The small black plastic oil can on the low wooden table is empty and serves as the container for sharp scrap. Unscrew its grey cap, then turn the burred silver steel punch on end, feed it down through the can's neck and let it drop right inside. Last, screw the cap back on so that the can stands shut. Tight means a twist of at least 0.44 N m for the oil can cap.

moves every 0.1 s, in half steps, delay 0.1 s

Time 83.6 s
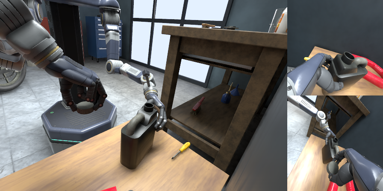C526 R464550334500600500592500540036t516521624i524573625m506572626r490543556l478542551e391528369 L511583365455550426415500552064t516491625i521413625m504412625r488413622l472416609e458560474

L499516502
L499516502
hold
Lt499454487
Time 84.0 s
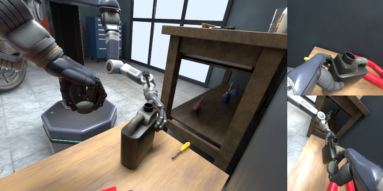C526 R464550334500600500592500540036t516521624i524573625m506572626r490543556l478542551e391528369 L511583365455549426415501552064t518492625i522413625m505413625r488413622l472416609e459560474

hold
R501498503
R517498511499500502500
R539498525498500506500
R562498539497500507500
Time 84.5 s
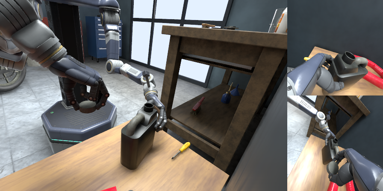C526 R468550337498600499592502540036t516521624i524573625m506572626r490543556l478542551e394527370 L511583364455549426415501552064t518492624i522413625m505413625r488413622l472416609e459560474

R578500548496500509500 Lt498454488i498526497m499511499r500506499
R584498553496500509500
R586496554494500508500 Lt497455488
R588498554494500508500t502521495i498488498
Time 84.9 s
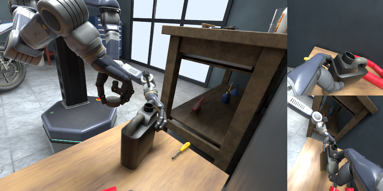C526 R483550346492600497591508540036t516521624i524573625m506572626r490543556l478542551e403523373 L511583364455549426415501552064t518492624i522413625m505413625r488413621l472416609e459560474

R589498553496500509500t502523494i498487497m500489496
R585498551496500509500t503526493i498486497m500487496 Lt497456489i499525497r501506500
R579500549494500508500t503527492
R567504541495500507500t502527492i498485497
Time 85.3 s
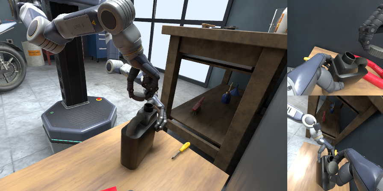C526 R502549358484599494590517540036t516521624i524573625m507572625r490543556l478542551e420512380 L511583364455549426415501552064t517492624i522413625m504413625r488413621l472416609e459560474

R548512531497500503500
R526514522497500501500i498486497
Rt501525493m499488496 Lt496456489
R502500501t501524494i498487497m499489496
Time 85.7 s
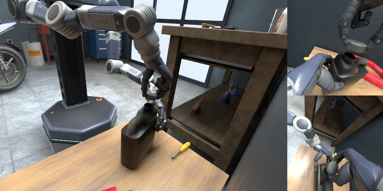C526 R511552364481598491590521539036t516521624i523573626m507572625r490543556l478542551e431500390 L511583364455549426415501552064t517492624i522413625m505413625r489413621l472416609e458560474

Rt501522494
Rt501522495i499488498m500490497
Rt501521495
Rm500491497
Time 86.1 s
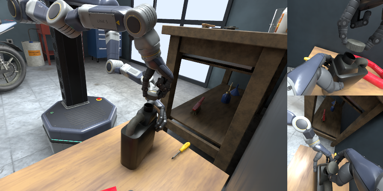C526 R512552364481598491590520539036t516521624i523573626m506572625r490543556l478542551e431499391 L511583364455549426415501552064t516492624i522413625m505413625r489413622l472416609e458560474

R497504501t500520495i499489497
R496516498
R496516498i499490498
Rt501522494i498489498m500490497 Lt496456489m500511499
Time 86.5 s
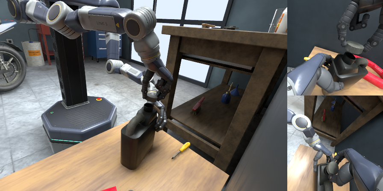C526 R511554364481598491590520539036t515521624i524573625m506572625r490543556l478542551e431500390 L511583364455549426415501552064t516492624i522413625m505413625r489413622l472416609e458560474

Rt501524493i498487497m500489496
Rt501521495i499488498m500490497
R497500501t501518496i499490498m500492498
Rt501519496
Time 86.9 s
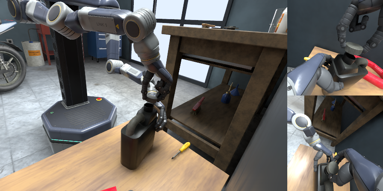C526 R511554364482598491590520539036t516521624i524573626m506572625r490543556l478542551e431501390 L511583364455549426415501552064t516492624i522413625m505413625r489413622l472416609e458560474

Rt501518496
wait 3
R497500501
hold
Lt495456488
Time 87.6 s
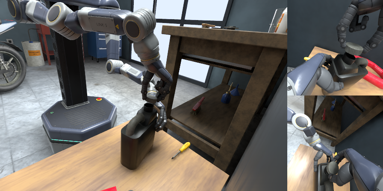C526 R511554364482598491590520539036t515521624i523573626m506572625r490543556l478542551e431501390 L511583364455549426415501552064t516492624i522413625m505413625r489413622l472416609e458560474

hold
hold
R494500498505500489500
R487500495510500476500
R482502492514502471500t500519495m500491497
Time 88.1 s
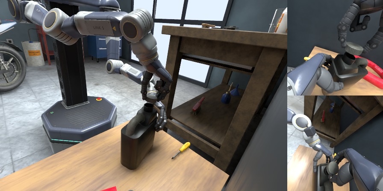C526 R511554363487599494591514540036t515521624i523573626m506572625r490543556l478542551e429505388 L511583364455549425415501552064t516492624i522413625m505413625r489413622l472416609e458560474

R483500495515500469500t501522495i499489498m500490497e444570472
R483504493515500469500t501524493i499487497m500489496
R483508493514500471500t502525493m500488496
R489510495509500478500
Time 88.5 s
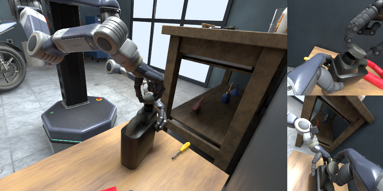C526 R508555362513599506591485539036t515521624i524573626m506572625r490543556l478542551e413526381 L511583364455549426415501552064t516492624i522413625m505413625r489413622l472416609e459560474

R496512498505500487500
R500512500
R499514502
R501512503t502523494m500489497
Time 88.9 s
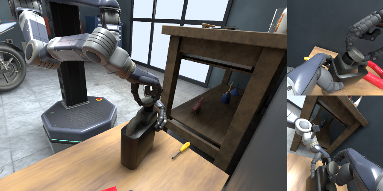C526 R507558362519598508590479539036t515521624i524573626m506572625r490543556l478542551e411530382 L511583364455549426415501552064t516492624i522413625m505413625r489413622l472416609e459560474

R505504504
R509500504t502522495i498488498m500490497
R509500504t501516497i499492499m500493498r500501499
R507502505498500504500t501518496i499491498m500492498
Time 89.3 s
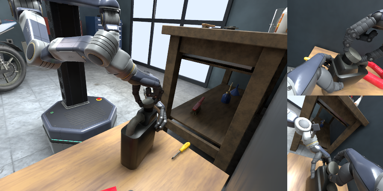C526 R509558362519598508590480539036t515521624i523572626m507572625r490543556l478542551e412529382 L511583364455549426415501552064t516492624i522413625m505413625r489413622l472416609e459560474

R504502506495500511500t502520496
R505502504494500515500t502522495i499490498m500491498
R505504504493500517500
R503504503493500517500t503521495
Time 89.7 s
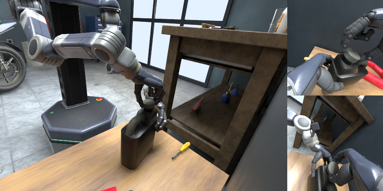C526 R509559362509600504591490539036t514520624i524572626m507572626r490543556l478542551e416524382 L511583364455549426415501552064t516492624i522413625m505413625r489413622l472416609e459560474

R503506503492500518500m500492497
R500508504495500513500
R498510504
hold
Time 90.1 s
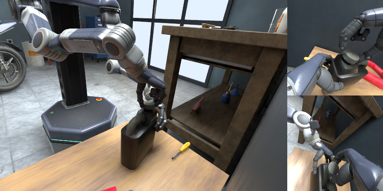C526 R510560362501600500592499539036t514521624i524572626m507572625r490543556l478542551e419520383 L511583364455549426415501552064t516492624i522413625m505413625r489413622l472416609e459560474

R497504503t504522494m499490497
R497504503t505523494i498489497
hold
Rt505524494i498488497m500489497
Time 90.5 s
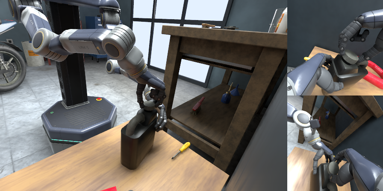C526 R510561362501600500592499539036t514521624i523573625m506572625r490543556l478542551e419521383 L511583364455549426415501552064t516492624i522413625m505413625r489413622l472416609e459560474

R498504504499516502500t505526492i499487497m500488496
R498504504501538503500t505528492i499486497m500487496
R497504503502562501500
R497504503500582500500t505527492
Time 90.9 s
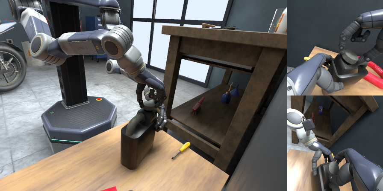C526 R509561362500600500599500513036t514521624i523573625m506572625r490543556l478542551e415528383 L511583364455549426415501552064t516492624i522413625m505413625r489413622l472416609e459560474

R498504504499592502500t505526493m500488496
R498504504500596500500t505524493i499487497
R498504504500596500500t504523494m500489497
R498504504500596500500i498488497e531492524
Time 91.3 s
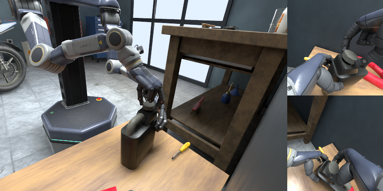C526 R509561362500600500584500445036t515522624i524573625m506572625r490543556l478542551e413534388 L511583364455549426415501552064t515492624i522413625m505413625r489413622l472416609e459560474

R501504503499596502500t503522494
R501504503499596502500
R499504502500584500500t503523494
R499502502500568500500t504525493i499487497
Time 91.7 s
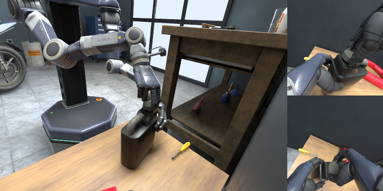C526 R509561363501600500529500404036t515521624i523573625m506572625r490543556l478542551e424528395 L511583364455549426415501552064t515492624i522413625m505413625r489413622l472416609e459560473

R499502502499544502500
hold
hold
Rt503523494i499488498
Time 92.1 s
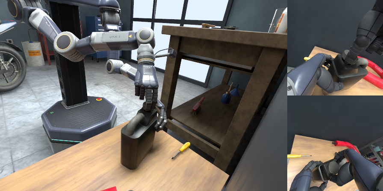C526 R509561363500600500511500401036t516521624i523573625m506572625r490543556l478542551e429523398 L511583364455549426415501552064t515492624i522413625m505413625r489413622l472416609e459560473

Rt501510498i499494499m500495499
Rt500499500i500501500m500501500
Rt500498500i500502500m500502500
Rt500497500i500503500m500503500
Rt500497500i500503500m500503500
Rt500491500i500509500m500509500r500499502l500499501
Ri500506500r500498506l501498505
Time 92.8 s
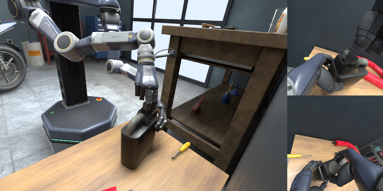C526 R509561363500600500511500401045t515517624i523578625m506577626r490543556l478542551e429523398 L511583364455549426415501552064t515492624i522413625m505413625r489413622l472416609e459560473

Rm500505500r500498504l500499503
Rr500497504l501498503
Rr500498504l501498503
R498500499500484500500
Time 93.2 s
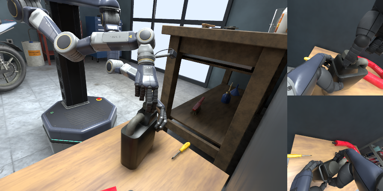C526 R509561363500600500511500401057t515510624i523583625m506583626r490541561l478540555e429523398 L511583364455549426415501552064t515492624i522413625m505413625r489413622l472416609e459560473

R498500499500462500500l500500502
R498500499500438500500r500500502
R500500500500418500500l500500501e444540459
R498500499503410499500r500501501l500500501
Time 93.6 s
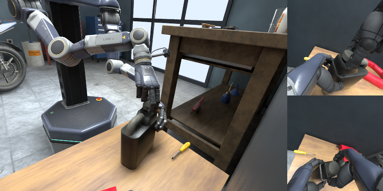C526 R509561363500600500545500411058t515510624i523583625m506583626r490539565l479538558e420531392 L511583364455549426415501552064t515492624i522413625m505413625r489413622l472416609e459560473

R498500499503406499500r500501501l500501501
R500498500500406500500
R500498500500406500500
R501498498501406498500
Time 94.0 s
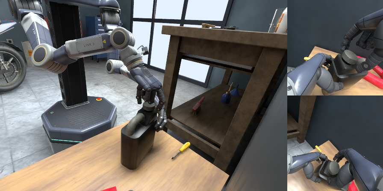C526 R509561363499600499593501463058t515510624i523583625m506583626r490540566l479539559e412533385 L511583364455549426415501552064t515492624i522413625m505413625r489413622l472416609e459560474

R499498497503406499500 Lt497457489
R500498500503416499500
R502498501501434498500
R499498502501458498500
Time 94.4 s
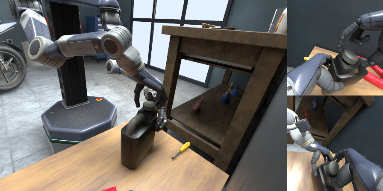C526 R509561362500600500596500528058t515510624i523583625m506583626r490540566l479539559e418523383 L511583364455549426415501552064t516492624i522413625m505413625r489413622l472416609e459560474

hold
hold
hold
hold
hold
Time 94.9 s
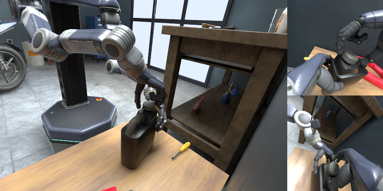C526 R509561363500600500592500540058t515510624i523583625m506583626r490540566l479539559e419521383 L511583364455549426415501552064t516492624i522413625m505413625r489413622l472416609e459560474

R500502500
R501502498
hold
hold
Rt500502500i500499500m501498500
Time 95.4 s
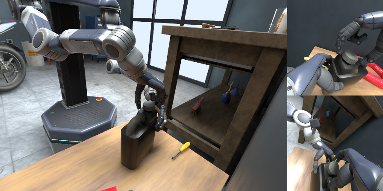C526 R509561362500600500592500539058t515510624i523583625m506583626r490540566l479539559e419520383 L511583364455549426415501552064t516492624i522413625m505413625r489413622l472416609e459560474

Rt500511500i500490500m501490500
Rt500513500i500488500m500488500
Rt500504500i500496500m500496500
Rt500511498i500496499m500495498r500500499l500500499
Rt502525493i499488497m499488495r500500497l500500497
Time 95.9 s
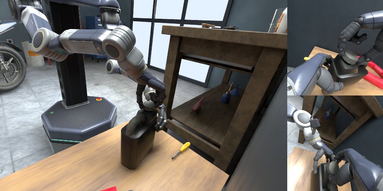C526 R510561362500600500592500539039t515520624i523575625m506574625r490540566l479539559e419520383 L511583364455549426415501552064t516492624i522413625m505413625r489413622l472416609e459560474

Rt504539486i498480495m499481493l501500497
R500500500500516500500t504538486i498480495m499481493r500500497
R500500500500538500500t505540485i498477494m500479493r500500497l501501498
R500500500500562500500t504538485i498478494m500480493l500500498
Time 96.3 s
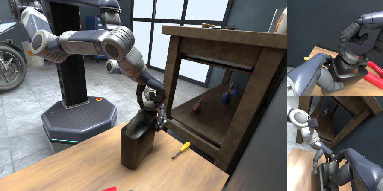C526 R509561362500600500596500526035t515522624i524573625m506572625r490540562l479540556e416525383 L511583364455549426415501552064t516492624i522413625m505413625r489413622l472416609e459560473

R500500500500582500500t504536487i498480495m500482494r500500497l500500498
R499500502500592500500t503531490i497484496m499484495r500500497l500500498
R499500502500594500500t503526492i498486497m499487496l500501498e496520514
R500500500500594500500t503522494i498488498m500489497r500501497l500501498
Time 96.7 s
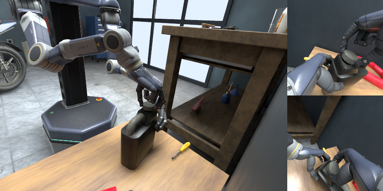C526 R509561362500600500592500461035t515522624i524573625m506573625r491540559l479540553e412533386 L511583364455549426415501552064t516492624i522413625m505413625r489413622l472416609e459560473

R500500500500596500500t503518495i499490498m500490497
R500500500500596500500t502517496i498490498m500491497l500501499
R500500500500594500500r499501499l500501499
R498500499499584502500t502520495i498489498m500490497
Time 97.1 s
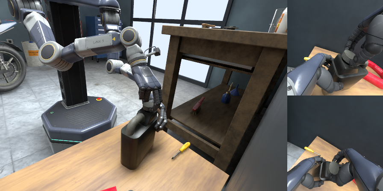C526 R510561362501600500543500410036t515521624i524573625m506572625r490541557l478541551e421530393 L511583364455549426415501552064t516492624i522413625m505413625r489413622l472416609e459560473

R498500499499568502500t503525493i498487497m499488496r499502499
R498500499500542500500t503523494i499488497m499489497
R498498499500516500500t502521495i499489498m500491498
hold
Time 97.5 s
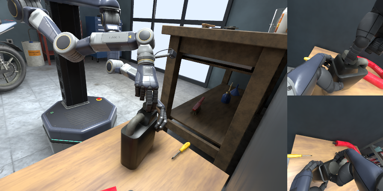C526 R510562362500600500511500401036t516521624i524573625m506572625r490543556l478542551e429524398 L511583364455549426415501552064t516492624i522413625m505413625r489413622l472416609e459560473

Rt502522495
Rt502521495
Rt501510498i499495499m500496499
Rt500499500i500501500m500501500
Rt500498500i500502500m500502500
Rt500498500i500503500m500503500
Rt500497500i500504500m500504500
Rt499491500i500509500m500509500r500499502l500499501
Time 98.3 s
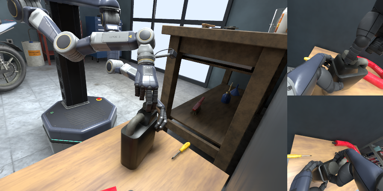C526 R509561362500600500510500401043t516518624i524577625m507576625r490543556l478542551e429523398 L511583364455549426415501552064t516492624i522413625m505413625r489413622l472416609e459560473

Rt499492500i500507500r500498506l501498505
Ri500504500r500499504l500499504
Rt500499500l501498504
Rr500498504l501498503
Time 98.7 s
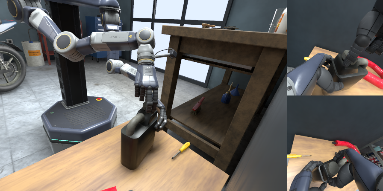C526 R509561362500600500510500401058t515510624i524583626m507583625r490541560l478540555e429523398 L511583364455549426415501552064t516492624i522413625m505413625r489413622l472416609e459560473

R499500502500484500500l501499503
R500500500500462500500
R499502497500438500500r500500502e453538463
R498502499500418500500l500500501
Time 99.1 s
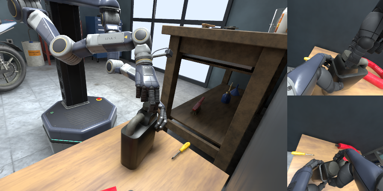C526 R510561362500600500530500405058t515510624i524583626m507583625r490539564l479539558e426526396 L511583364455549426415501552064t516492624i522413625m505413625r489413622l472416609e459560473

R499500502500408500500r500501501
R500498500501406498500r500501501
R500500500501406498500
R500500500500406500500
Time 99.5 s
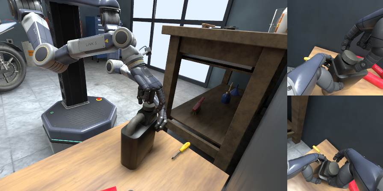C526 R509562362500600500589500455058t515510624i524583626m507583625r490540566l479539559e413534387 L511583364455549426415501552064t516492624i522413625m505413625r489413622l472416609e459560473

R501498498502406501500
R501498498503406499500
R500498500501416498500
R501498503501434498500
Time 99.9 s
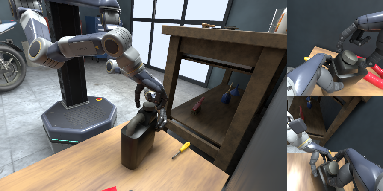C526 R510562362499600499598501522058t515510624i524583626m507583625r490540566l479539559e416525383 L511583364455549426415501552064t516492624i522413625m505413625r489413622l472416609e459560473

R501498503503458499500
R499498502
hold
hold
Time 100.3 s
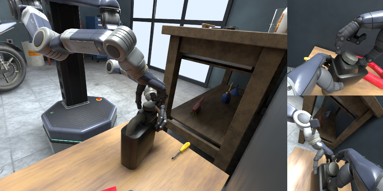C526 R510561363500600500592500540058t515510624i524583626m507583625r490540566l479539559e420520383 L511583364455549426415501552064t516492624i522413625m505413625r489413622l472416609e459560473

Rt500502500i500498500m500498500
Rt500505500i500495500m500495500
Rt500505500
Rt500505500i500495500m500495500
Rt500504500i500495500m500495500
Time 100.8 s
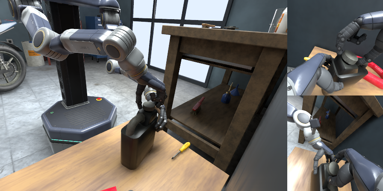C526 R510561362500600500592500539050t515514624i524579626m507579626r490540566l479539559e420520383 L511583364455549426415501552064t516492624i522413625m505413625r489413622l472416609e459560473

Rt500504500i500495500m500495500
Rt500504500i500494500m500495500
Rt500504500i500494500m500494500
Rt500502500i500498500m500498500
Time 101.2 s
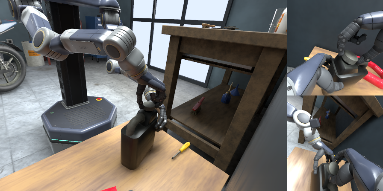C526 R510561362500600500592500539039t515519625i524572626m507573626r490540566l479539559e420520383 L511583364455549426415501552064t516492624i522413625m505413625r489413622l472416609e459560473

Rt501519496i499491498m499491497r500500498l500501499
Rt503535489i498484495m499484493r500500497l501501498
Rt504542483i497479493m499480491r500500497l501501497
Rr500500497
R500500500498510499500t505542483i497477493m499478492r500500497l501500498
